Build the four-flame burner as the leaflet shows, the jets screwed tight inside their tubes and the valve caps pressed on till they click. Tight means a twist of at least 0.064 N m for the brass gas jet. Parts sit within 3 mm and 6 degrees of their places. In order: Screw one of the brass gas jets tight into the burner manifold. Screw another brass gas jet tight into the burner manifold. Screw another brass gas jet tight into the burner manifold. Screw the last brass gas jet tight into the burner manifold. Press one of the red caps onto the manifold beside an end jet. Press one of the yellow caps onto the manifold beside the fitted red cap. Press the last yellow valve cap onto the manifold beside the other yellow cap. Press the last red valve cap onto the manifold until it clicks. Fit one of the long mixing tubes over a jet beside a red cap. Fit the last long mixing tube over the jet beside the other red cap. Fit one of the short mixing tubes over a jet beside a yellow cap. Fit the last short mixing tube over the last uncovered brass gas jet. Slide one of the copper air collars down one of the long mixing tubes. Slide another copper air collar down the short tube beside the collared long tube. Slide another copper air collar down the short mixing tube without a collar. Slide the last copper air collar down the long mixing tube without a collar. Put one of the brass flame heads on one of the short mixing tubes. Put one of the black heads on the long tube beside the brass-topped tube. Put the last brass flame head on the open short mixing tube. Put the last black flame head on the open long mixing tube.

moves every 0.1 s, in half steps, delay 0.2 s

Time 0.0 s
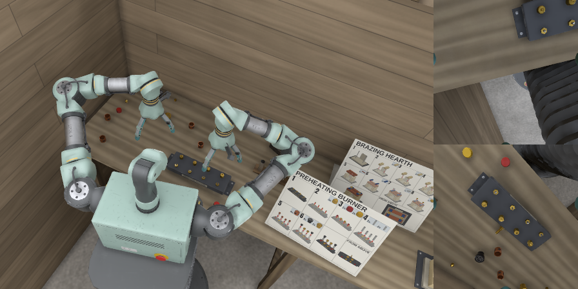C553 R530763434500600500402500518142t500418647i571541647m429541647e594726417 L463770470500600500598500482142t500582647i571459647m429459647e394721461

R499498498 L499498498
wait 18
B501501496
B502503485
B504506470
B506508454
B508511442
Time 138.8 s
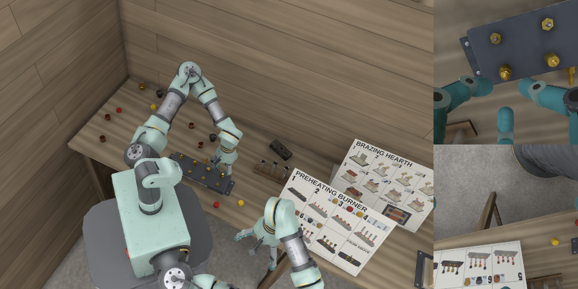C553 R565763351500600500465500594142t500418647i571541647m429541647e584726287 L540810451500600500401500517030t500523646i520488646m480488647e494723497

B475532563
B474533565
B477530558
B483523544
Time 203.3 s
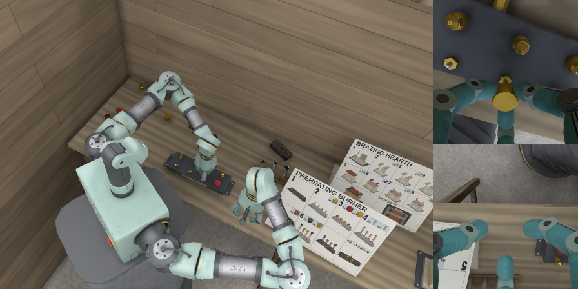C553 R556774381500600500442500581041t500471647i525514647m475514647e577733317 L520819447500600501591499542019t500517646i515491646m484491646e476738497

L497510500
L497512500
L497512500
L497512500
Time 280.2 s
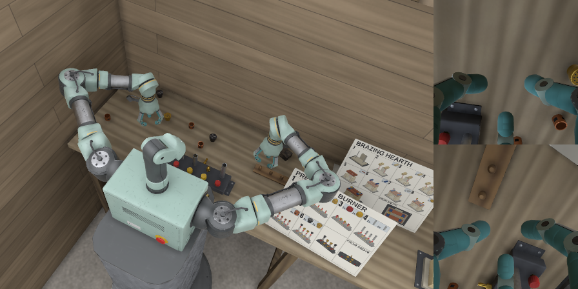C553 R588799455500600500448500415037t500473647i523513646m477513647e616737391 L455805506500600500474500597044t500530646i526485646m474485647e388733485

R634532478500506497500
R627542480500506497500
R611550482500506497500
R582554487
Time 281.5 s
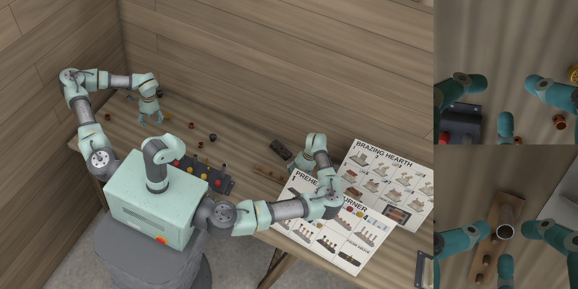C553 R626814450500600500443500418037t500473647i523513646m477513647e619744379 L455805506500600500474500597044t500530646i526485646m474485647e388733485

hold
R494508500t500502499i498499499m503498499
R494520500t500506498i493496497m507496497
R494536500t500501499i498499499m502499499
R497546500t500504499i494497498m505497498
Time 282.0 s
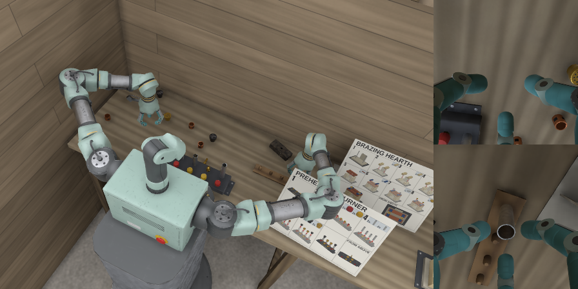C553 R625814450500600500442500418035t500475646i522513646m478513646e619744380 L455805506500600500474500597044t500530646i526485646m474485647e388733485

R499546499t500499502i502501502m498501502
R499536499t500501500i499499500m502499500
R497520497500500500500t500498501i503502502m497502502
R497508497
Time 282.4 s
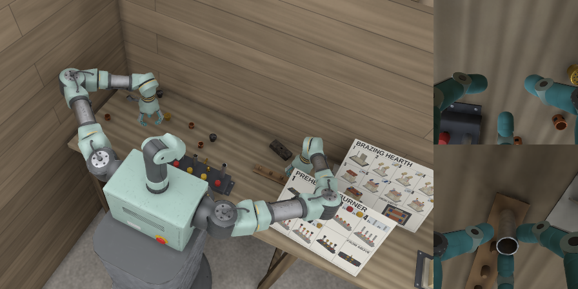C553 R625822450500600500443500418028t500477646i519511645m481511646e619748381 L455805506500600500474500597044t500530646i526485646m474485647e388733485

hold
Rt500503500i497498500m503498500
Rt500504500i496498500m504497500
Rt500504500i496498500m505497500
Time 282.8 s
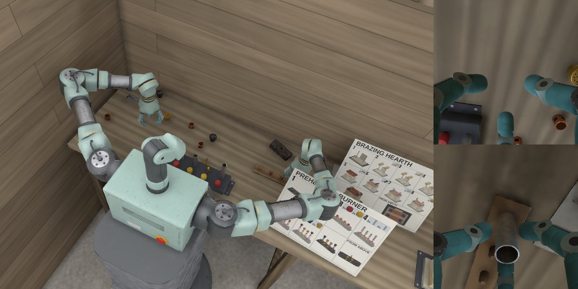C553 R625824450500600500443500418032t500476646i520512647m479512647e619750381 L455805506500600500474500597044t500530646i526485646m474485647e388733485

Rt500504500i496498500m504498500
Rt500504500i496497500m505498500
Rt500504500i496497500m505497500
Rt500501500i498498499m502499499
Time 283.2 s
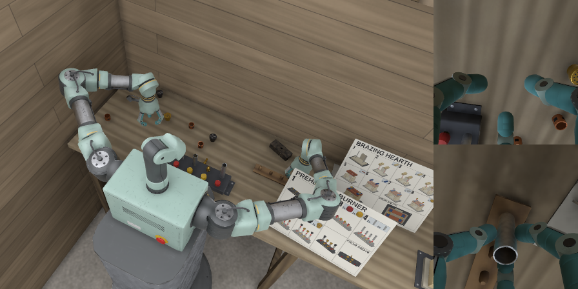C553 R625824450500600500443500418021t500481646i516509647m484509647e619750381 L455805506500600500474500597044t500530646i526485646m474485647e388733485

Rt500505498i492496496m507496496
Rt500509495i487493492m512493492
Rt500511495i486493492m513492492
Rt500510495
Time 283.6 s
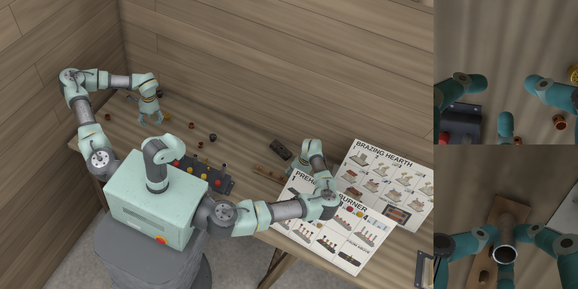C553 R625824450500600500443500418018t500482647i515508647m486508647e619750381 L455805506500600500474500597044t500530646i526485646m474485647e388733485

hold
Rt500506497i491495496m508495496
hold
hold
R499478499
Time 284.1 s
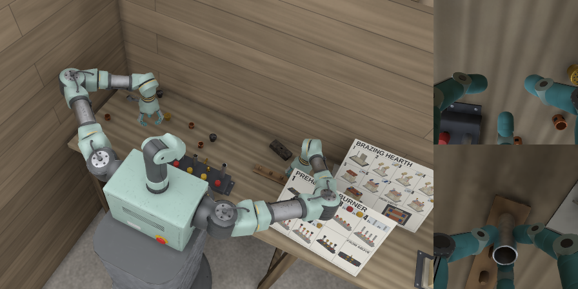C553 R625824450500600500443500418017t500483646i514508646m486508646e619750381 L455805506500600500474500597044t500530646i526485646m474485647e388733485

R499458499
R499430499
R496418502
R481428520
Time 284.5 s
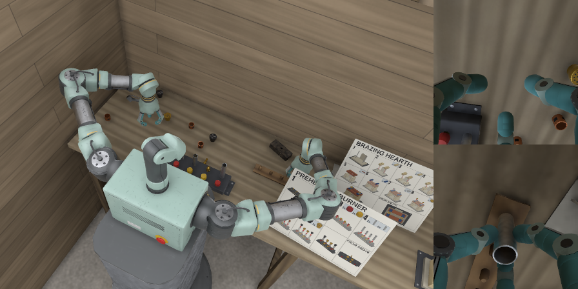C553 R625823450500600500443500418017t500483646i515508646m486508646e619748381 L455805506500600500474500597044t500530646i526485646m474485647e388733485

R460450545
R432468568
R414472578
R394472576
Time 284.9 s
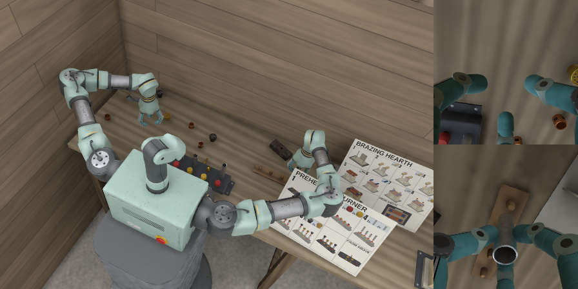C553 R624811452500600501443500418017t500483646i515508646m486508646e618743382 L455805505500600500474500597044t500530646i526485646m474485647e388733485

R386474568
R377476557
R374478546
R369480536
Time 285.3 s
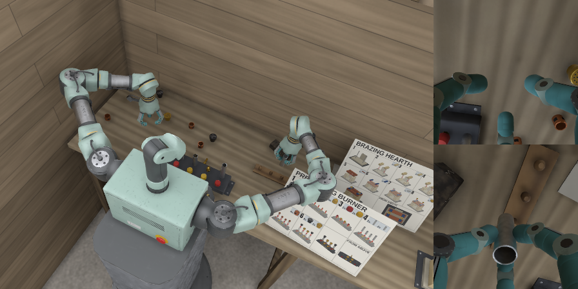C553 R607807466500600500443500418017t500483646i515508646m486507646e614741395 L455805506500600500474500597044t500530646i526485646m474485647e388733485

R369482527
R366486519
R366488510
R364492500
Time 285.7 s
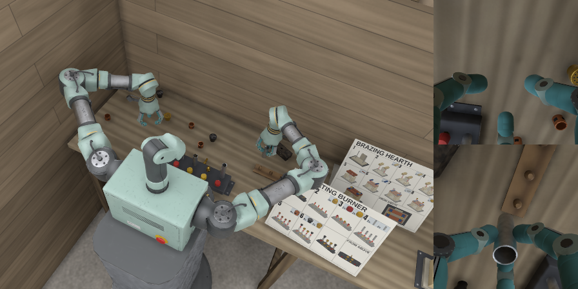C553 R586804473500600500443500418017t500483646i515508646m486507646e609740406 L455805506500600500474500597044t500530646i526485646m474485647e388733485

R365492491
R365496479
R368500471
R372504461
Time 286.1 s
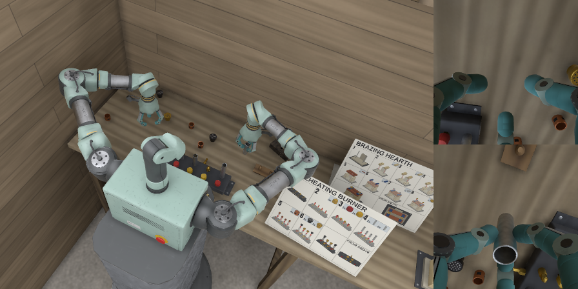C553 R563802475500600500443500418017t500483646i515508646m486507646e602740416 L454805506500600500474500597044t500530646i526485646m474485647e388733485

R376508451
R385512441
R399514435
R422514440
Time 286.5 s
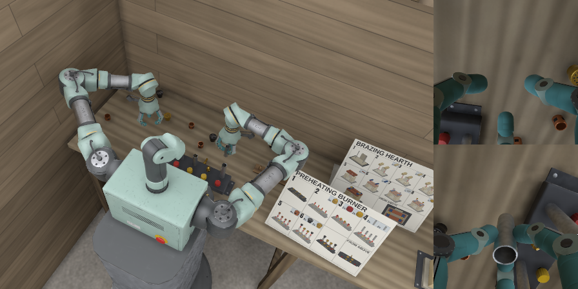C553 R541803469501600500443501418017t500483646i515508646m486507646e595742424 L454805506500600500474500597044t500530646i526485646m474485647e388733485

R448512450
R472508468499498501500
hold
hold
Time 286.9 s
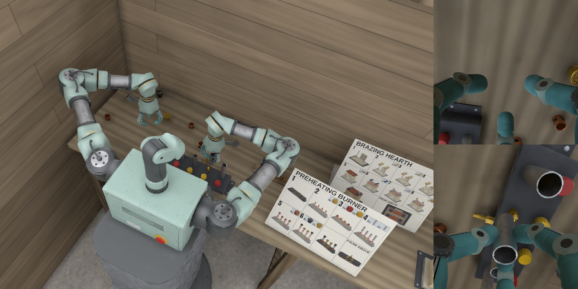C553 R527806461500600500443501418017t500483646i515508646m486507646e590746429 L454805506500600500474500597044t500530646i526485646m474485647e388733485

hold
hold
hold
hold
hold
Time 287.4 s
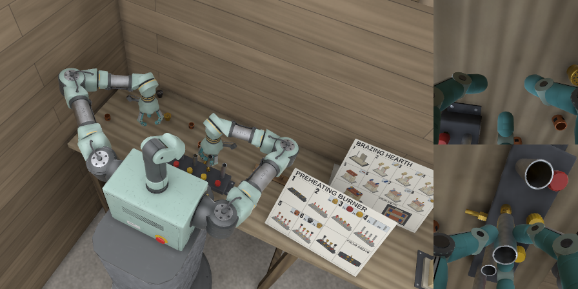C553 R525807458500600500443500418017t500483646i515508646m486507646e589747430 L454805506500600500474500597044t500530646i526485646m474485647e388733485

R504498496
hold
hold
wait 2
R500500497
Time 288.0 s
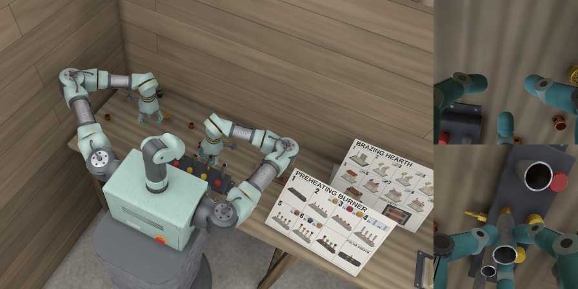C553 R525807458500600500443500418017t500483646i515508646m486507646e589747429 L454805506500600500474500597044t500530646i526485646m474485647e388733485

R498504496501500499500
R497508497
R498510496504500498500
R498510496
R498512496
R500512497
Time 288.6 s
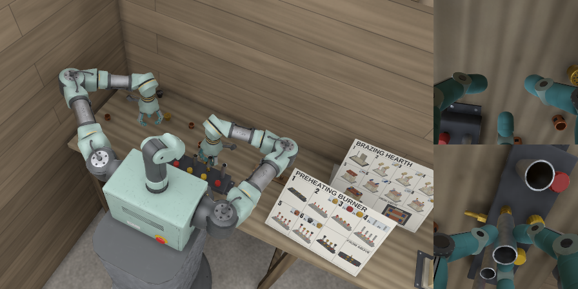C553 R525808458501600501443501418017t500483646i515508646m486507646e589748430 L454805506500600500474500597044t500530646i526485646m474485647e388733485

R500512497t500507497i491495495m507496497
R501510499
R500510497
R500512497
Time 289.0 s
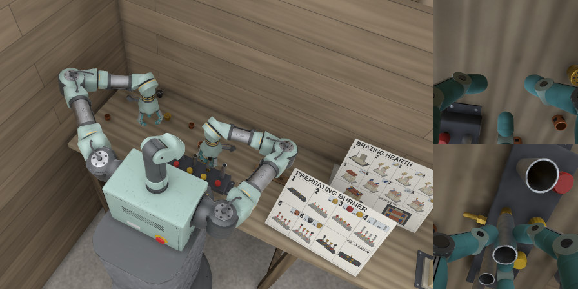C553 R525810458501600502443502418017t500483646i515508646m486508646e589749430 L454805506500600500474500597044t500530646i526485646m474485647e388733485

R501512496
R501512496m508495496
R503510497
R501510499
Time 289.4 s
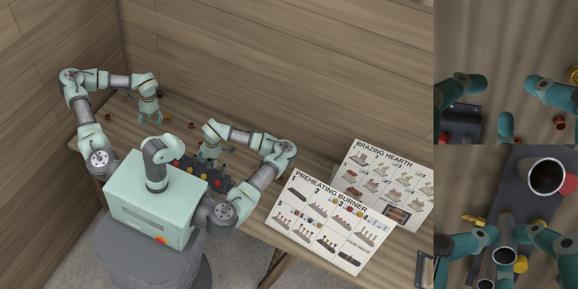C553 R524813458501600501443502418017t500483646i514508646m486508647e589751430 L454805506500600500474500597044t500530646i526485646m474485647e388733485

R501512499
R500512497
R501512496
R500510497
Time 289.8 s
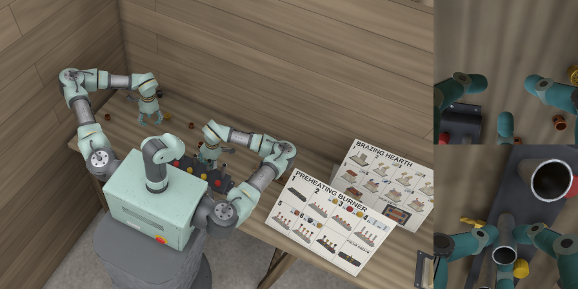C553 R525815458501600502443502418017t500483646i514508646m486507647e589752430 L454805506500600500474500597044t500530646i526485646m474485647e388733485

R500508497
R500504497
hold
hold
